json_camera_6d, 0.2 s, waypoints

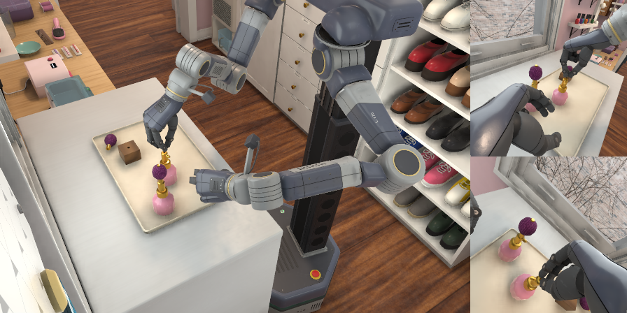R -188 -32 1155, -3 71 70, -77 43 -47, 0, tips 16 40 124, 24 52 125, 7 51 125, -10 40 66, -22 39 60. L -54 51 1084, -1 0 100, 100 3 1, 35, tips 15 -22 124, 23 -72 126, 6 -72 125, -10 -40 66, -21 -39 59. Base. Camera 936, 3 -71 -70
{"right": {"position": [-0.188, -0.032, 1.155], "rotation": [0.633, 0.557, -0.538, -0.774, 0.427, -0.468], "gripper": 0.000, "thumb": [0.016, 0.040, 0.124], "index": [0.024, 0.052, 0.125], "middle": [0.007, 0.051, 0.125], "ring": [-0.010, 0.040, 0.066], "little": [-0.022, 0.039, 0.060]}, "left": {"position": [-0.054, 0.051, 1.084], "rotation": [0.034, -0.999, 0.002, 0.999, 0.034, 0.011], "gripper": 0.035, "thumb": [0.015, -0.022, 0.124], "index": [0.023, -0.072, 0.126], "middle": [0.006, -0.072, 0.125], "ring": [-0.010, -0.040, 0.066], "little": [-0.021, -0.039, 0.059]}, "base": [0.000, 0.000, 0.000]}

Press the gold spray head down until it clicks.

{"right": {"position": [-0.188, -0.026, 1.162], "rotation": [0.632, 0.557, -0.539, -0.774, 0.426, -0.469], "gripper": 0.000, "thumb": [0.016, 0.048, 0.122], "index": [0.023, 0.049, 0.124], "middle": [0.006, 0.047, 0.123], "ring": [-0.010, 0.040, 0.065], "little": [-0.021, 0.039, 0.059]}, "left": {"position": [-0.054, 0.051, 1.084], "rotation": [0.034, -0.999, 0.002, 0.999, 0.034, 0.011], "gripper": 0.035, "thumb": [0.015, -0.022, 0.124], "index": [0.023, -0.072, 0.125], "middle": [0.006, -0.072, 0.125], "ring": [-0.010, -0.040, 0.065], "little": [-0.021, -0.039, 0.059]}, "base": [0.000, 0.000, 0.000]}
